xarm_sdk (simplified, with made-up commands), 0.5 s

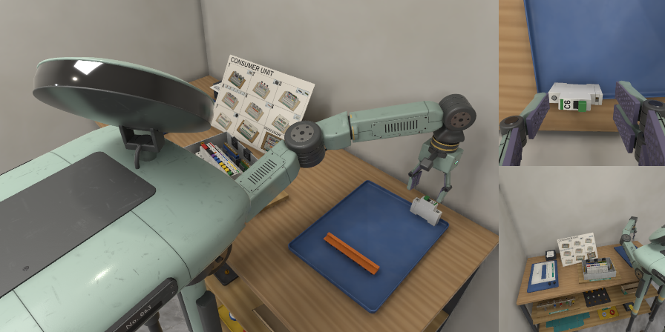R 781 -325 126, -2 0 -100, 16 99 0, 68. Base. Camera -88 -453 829, 57 53 -63, 65 -76 -4
arm.set_servo_cartesian([781.1, -325.4, 126.3, -179.9, -1.0, 170.7])
arm.set_gripper_position(482)
base.move(0.0, 0.0, 0.0)

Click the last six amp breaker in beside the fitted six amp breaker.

arm.set_servo_cartesian([789.3, -335.7, 117.7, -179.9, -0.1, 168.7])
base.move(-0.1, 0.2, 0.0)
